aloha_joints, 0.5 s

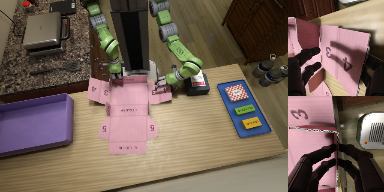R joints -21 -31 83 62 125 138 -33, 447 -69 56, 12 0 -99, -99 -1 -12, 0, tips 18 -4 145, 18 8 145, -18 6 145, -18 -5 145. L joints 17 3 54 51 152 151 22, 529 195 47, -1 -55 -84, 2 84 -55, 66, tips 19 42 146, 18 -41 146, -18 -40 147, -18 41 146. Torso joints 706. Base. Camera 987 109 897, -43 -3 -90, 3 100 -4
[0.289, 0.051, 0.937, 0.883, 2.655, 2.635, 0.390, 0.53, 0.019, 0.042, 0.146, 0.018, -0.041, 0.146, -0.018, -0.040, 0.147, -0.018, 0.041, 0.146, -0.364, -0.545, 1.457, 1.082, 2.178, 2.408, -0.574, 0.00, 0.018, -0.004, 0.145, 0.018, 0.008, 0.145, -0.018, 0.006, 0.145, -0.018, -0.005, 0.145, 0.706, 0.000, 0.000, 0.000]

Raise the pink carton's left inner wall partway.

[0.131, -0.008, 1.163, 0.874, 2.429, 2.805, 0.423, 0.51, 0.018, 0.040, 0.147, 0.018, -0.041, 0.146, -0.018, -0.041, 0.147, -0.018, 0.041, 0.146, -0.364, -0.535, 1.439, 1.074, 2.187, 2.398, -0.568, 0.00, 0.017, 0.025, 0.125, 0.019, -0.034, 0.112, -0.017, -0.037, 0.111, -0.017, 0.037, 0.111, 0.705, 0.000, 0.000, 0.000]
